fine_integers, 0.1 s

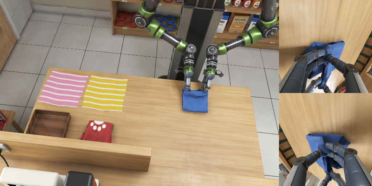R 321 -38 62, 55 10 -83, -83 5 -55, 0, tips 0 -5 141, 12 7 144, -12 8 144. L 319 73 62, 56 -8 -83, 83 7 55, 0, tips 0 7 142, 12 -8 145, -12 -7 144. Base. Camera 1259 -281 1356, -56 -3 -83, -11 99 4
32126,-3830,6181,-18291,18650,-4575,0,0,-513,14122,1151,701,14369,-1152,759,14446,31857,7273,6222,18093,18901,4747,0,0,711,14218,1151,-756,14477,-1152,-668,14443,0,0,0

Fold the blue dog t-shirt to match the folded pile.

31564,-3813,5305,-18206,18545,-4706,0,0,660,13521,1151,-176,13986,-1151,-283,14005,31220,7263,5342,17950,18886,4940,0,0,-689,13506,1151,298,14013,-1151,419,13952,-18,-5,0
